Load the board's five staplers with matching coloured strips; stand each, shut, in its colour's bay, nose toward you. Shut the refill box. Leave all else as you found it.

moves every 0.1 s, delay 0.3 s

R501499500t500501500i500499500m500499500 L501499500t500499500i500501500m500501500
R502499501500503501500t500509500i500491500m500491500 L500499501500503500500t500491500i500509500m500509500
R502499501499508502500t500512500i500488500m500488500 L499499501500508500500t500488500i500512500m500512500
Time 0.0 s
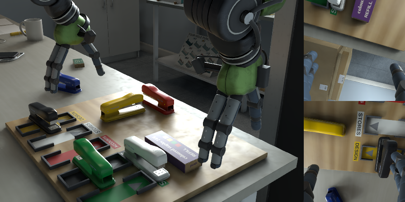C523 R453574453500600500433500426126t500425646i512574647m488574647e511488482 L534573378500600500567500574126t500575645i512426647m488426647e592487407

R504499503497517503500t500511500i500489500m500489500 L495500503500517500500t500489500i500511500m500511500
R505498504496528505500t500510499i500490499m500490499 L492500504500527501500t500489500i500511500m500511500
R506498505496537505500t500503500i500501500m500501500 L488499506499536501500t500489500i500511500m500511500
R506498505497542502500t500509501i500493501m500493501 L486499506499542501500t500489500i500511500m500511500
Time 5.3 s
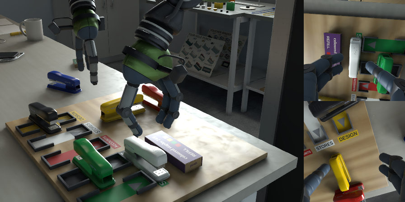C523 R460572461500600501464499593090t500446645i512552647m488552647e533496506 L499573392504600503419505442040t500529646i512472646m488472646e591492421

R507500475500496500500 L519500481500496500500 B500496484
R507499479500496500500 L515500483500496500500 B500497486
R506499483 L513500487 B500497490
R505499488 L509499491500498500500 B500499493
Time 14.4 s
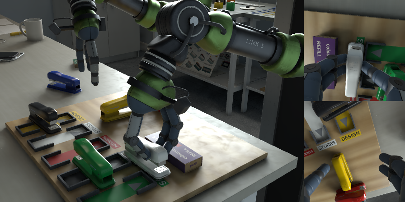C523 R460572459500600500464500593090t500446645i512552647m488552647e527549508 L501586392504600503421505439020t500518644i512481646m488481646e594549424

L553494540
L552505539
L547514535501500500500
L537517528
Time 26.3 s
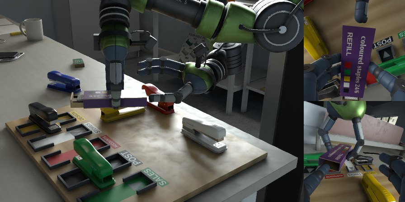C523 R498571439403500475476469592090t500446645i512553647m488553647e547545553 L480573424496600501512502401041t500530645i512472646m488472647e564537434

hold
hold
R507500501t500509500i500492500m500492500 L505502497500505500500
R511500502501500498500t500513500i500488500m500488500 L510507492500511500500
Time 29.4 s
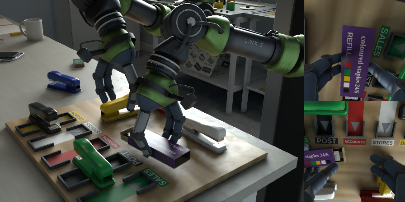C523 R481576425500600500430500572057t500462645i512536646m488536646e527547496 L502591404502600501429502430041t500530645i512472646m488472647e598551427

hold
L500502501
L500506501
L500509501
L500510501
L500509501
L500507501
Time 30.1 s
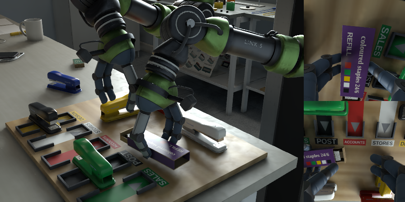C523 R481576425500600500430500572057t500462645i512536646m488536646e527547496 L502592404502600501429502430041t500530645i512472646m488472647e598551427

L501504500
hold
hold
hold
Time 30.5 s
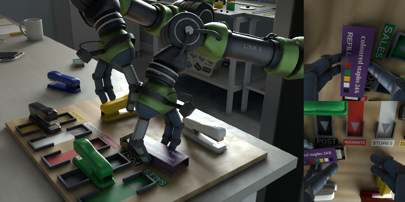C523 R481576425500600500430500572057t500462645i512536646m488536646e527547496 L502595404502600501429502430041t500530645i512472646m488472647e598551427

R501503501 L501501500500500499500t500495499i500504499m500505499
R501508500 Lt500501500i500500501m500500501
R500515500 Lt500502500i500499500m500498500
R500521500500499500500 L501499500t500503500i500497500m500497500
R500520500 L501493501t500503500i500496499m500496499
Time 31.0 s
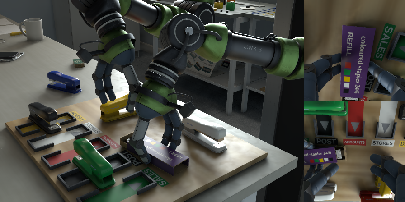C523 R481577425500600500430500572057t500462645i512536646m488536646e527547496 L502595404502600501429502430041t500530645i512472646m488472646e598551427

R500516501 L503485502t500507500i500493500m500493500
R500509500 L510476508501500500500t500505500
L518472513502500499500
L522475515503500498500
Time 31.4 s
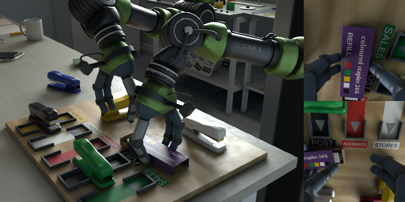C523 R481583425500600500430500571057t500462645i512536646m488536646e527547497 L502595404503600501429502430048t500534645i512468646m488468646e598551427

L520482514
L513490509
hold
hold
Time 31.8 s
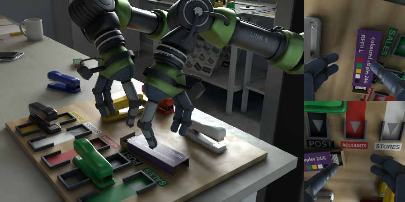C523 R481585425500600500430500571057t500462645i512536646m488536646e528547498 L507586408504600503429505430057t500538645i512464647m488464647e601551428

R501499501
hold
hold
R501504501 L500503501
R501510501 L500508501
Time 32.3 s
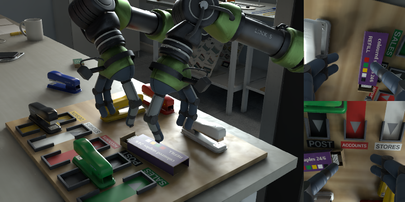C523 R481585425500600500430500571057t500462645i512536646m488536646e528547498 L510585409504600504429506430057t500538645i512464647m488463647e603551428

R501515501501500500500 L500512501
R501517501 L501514501500501501500
R501514501 L501512501
R501511501 L501509501
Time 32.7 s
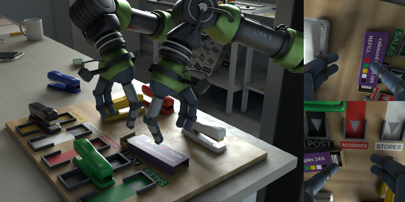C523 R481587425500600500430500571057t500462645i512536646m488536646e528547498 L509586409504600504429506430057t500538645i512464647m488463647e603551428

R499506503
R496502505
R490501511 Lt500501501
R485501517
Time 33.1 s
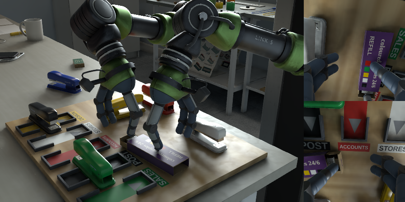C523 R481591425500600500430500571057t500462645i512536646m488536646e528548498 L509590410503600503428505431057t500537645i512464647m488463647e604551429

R480501522 L501502501501500499500
R477501525 Lt500502501
R475500526t500501501
R475500526
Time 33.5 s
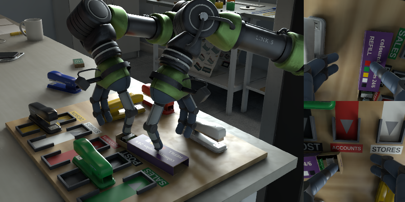C523 R477592429500600500430500571058t500462645i512536646m488536646e528548499 L509590410503600503428504431056t500537645i512464647m488463647e604551429

R477500524
R480501521
R485501516 Lt500502501
R489501512
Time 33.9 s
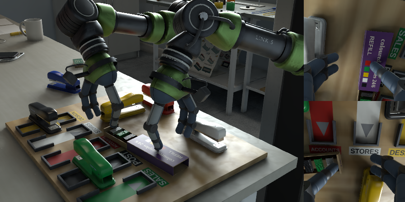C523 R469591437501600500430501571058t500462646i512536646m488536646e525547501 L509590410503600503428504430057t500537646i512464647m488463647e604551429

Lt500503500
Lt500503500
hold
R500499501500500501500
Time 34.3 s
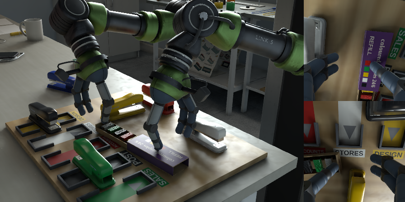C523 R464592442500600500430500571057t500462646i512536646m488536646e523547502 L509590410503600503428504430056t500537646i512464647m488463647e604551429

Rt500501499
Lt500503501
Rt500502499
R500497500 L502500500t500496500i500505500m500505500
R500493500499500501500 L502494500t500495500
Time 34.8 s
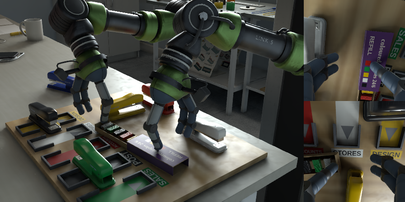C523 R464592442500600500430500571059t500461646i512536646m488536646e523547502 L509590410503600503428505430057t500538645i512464647m488463647e604551429

R500484500499504501500t500502500 L508485502501501499500i500505500m500505500
R501474500499511502500t500501500 L517473505500502500500t500495500i500505500m500505500
R501467500499519501500t500499500 L531466509500505500500t500498500i500502500m500502500
R502467500500525500500 L543464512500507500500t500494499i500505499m500505499
R501472500500526499500 L549469514500508500500t500498500i500502500m500502500
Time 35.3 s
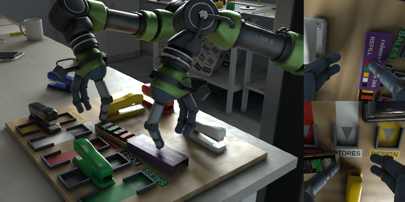C523 R464590442499600500430500572057t500463645i512536646m488536646e523547502 L510588410504600504428505431049t500534646i512468647m488468647e604551429

R501479500501521498500 L549478514500508500500t500494499i500505499m500505499
R501487500500514499500 L540491511500506499500t500501500i500500501m500500501
R501493500500507499500 L526503507501504499500t500501500i500499500m500499500
R501498500500503500500 L513508503
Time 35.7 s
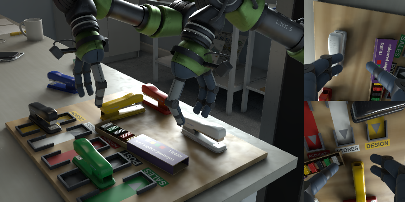C523 R464580442499600500450500587057t500462645i512536646m488536646e525548503 L521577413503600503424505436040t500529645i512472646m488472646e613552429

L505507501i500499500
hold
hold
hold
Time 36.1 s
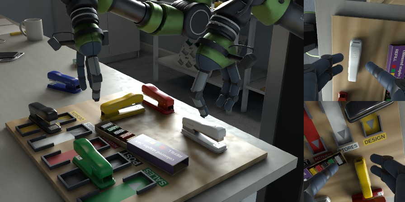C523 R464576442500600500461500592058t500462645i512536646m488536646e525548503 L532576416504600504420506440040t500529645i512472646m488472647e624551430

R501499501 L501505501
L501511501499500500500
L501520500
L501525500
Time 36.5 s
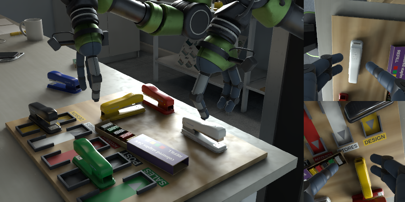C523 R464576442500600500461500592058t500462645i512536646m488536646e526548503 L532577416504600504420506440041t500529645i512472646m488471647e624551430

L501525500
L501520501
L501512501
hold
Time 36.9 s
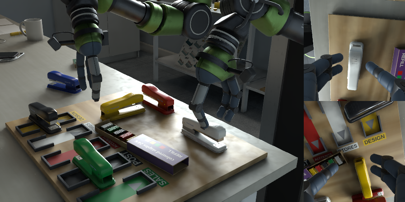C523 R464576442500600500461500592058t500462645i512536646m488536646e526548503 L532584416505600503420506440041t500529645i512472646m488471647e626551430

L501502500
hold
hold
hold
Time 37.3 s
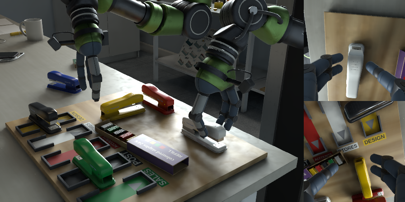C523 R464576442500600500461500592058t500462645i512536646m488536646e526548503 L532588416504600503420505440041t500529645i512472646m488471647e628551430

Rt500502500i500498500m500498500 Lt500496500i500505500m500505500
Rt500506500i500496500m500496500
Rt500502500i500498500m500498500 Lt500496500i500505500m500505500
Ri500500501m500500501 Lt500496500i500505500m500505500
Rt500498500i500501500m500501500 Lt500496500i500505500m500505500
